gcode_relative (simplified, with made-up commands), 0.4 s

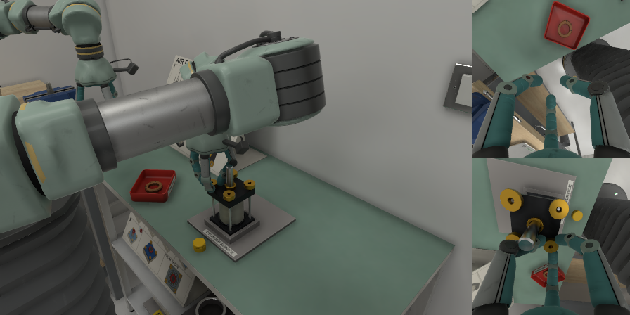R 483 -69 132, 0 0 -100, -92 40 0, 20, tips 0 -18 146, 16 7 146, -14 12 146. L 411 260 219, -1 0 -100, 0 -100 0, 34, tips 0 25 146, 21 -13 147, -22 -13 147. Base. Camera 81 -571 566, 60 63 -50, 71 -70 -3

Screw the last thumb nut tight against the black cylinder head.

T1 G91 G1 X-0.2 Y0.7 Z0.2 A0.5 B0.2 C12.4 S23.8
T1 M100 (thumb) 0.0 -11.9 4.1
T1 M100 (index) 17.5 2.4 6.4
T1 M100 (middle) -10.1 16.1 7.1
